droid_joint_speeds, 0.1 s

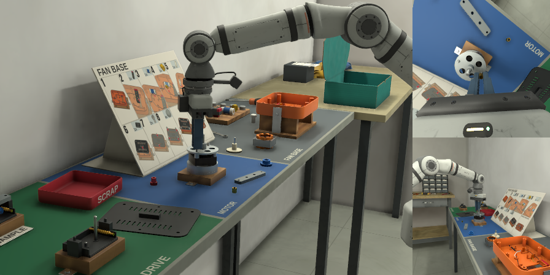R joints -44 47 58 0 75 -9, 553 476 96, 0 0 -100, -80 60 0, 9. Torso joints 362. Camera -414 1533 498, 64 -72 -26, -74 -67 2

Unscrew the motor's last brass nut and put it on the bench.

[-0.02, -0.03, -0.06, 0.00, 0.09, -0.08, 1.00, 0.001]
